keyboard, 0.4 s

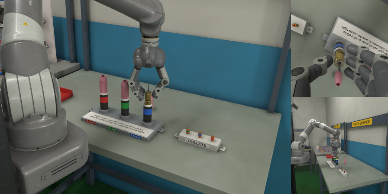R 23 421 976, 0 100 0, -100 0 8, 28, tips 0 -26 176, 30 24 178, 0 24 178, -30 23 178. Camera 570, 1 41 91, 100 -3 0

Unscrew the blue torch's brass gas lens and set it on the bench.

> x9 thumb 0 7 0 index 0 -7 0 middle 0 -6 0 ring 0 -7 0
